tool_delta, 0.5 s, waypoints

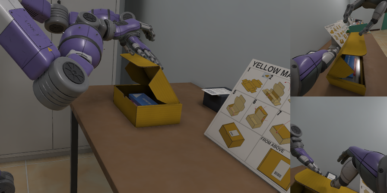R -6 152 1064, 53 68 50, 65 -71 28, 63, tips 15 8 125, 21 86 126, 4 86 125, -13 86 122. L -17 272 1200, -15 92 -35, -85 6 53, 30, tips 55 -104 75, 27 -143 97, 4 -154 102, -18 -145 97. Base. Camera 1172, 3 31 95, 100 -8 0

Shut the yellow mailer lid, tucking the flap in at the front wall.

R495453517500500500501t500501500i500499500m500500500r500500500 L519521530500500499499t499499500r500500501 B501500500
